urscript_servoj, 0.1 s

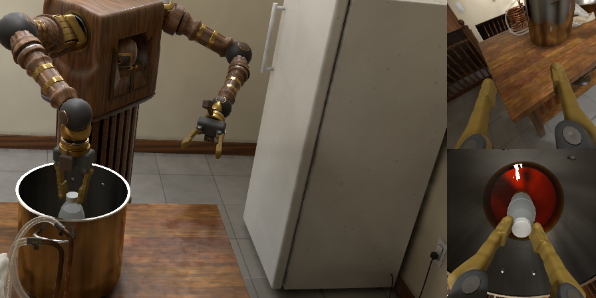R joints 137 58 13 71 126 67 61, 462 -582 216, 0 0 -100, 95 32 0, 28. L joints 71 31 81 99 -22 2 93, 494 -76 170, 32 -91 -26, -94 -33 1, 90. Torso joints 580. Camera 1397 -1579 1076, -43 78 -45, 83 54 14
servoj([2.3850, 1.0082, 0.2337, 1.2340, 2.1947, 1.1742, 1.0641]) # right
rq_move(183) # right
servoj([1.2445, 0.5367, 1.4149, 1.7352, -0.3876, 0.0324, 1.6189]) # left
rq_move(26) # left
set_torso([0.580])

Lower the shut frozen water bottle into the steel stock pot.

servoj([2.3865, 1.0079, 0.2330, 1.2342, 2.1939, 1.1746, 1.0648]) # right
rq_move(206) # right
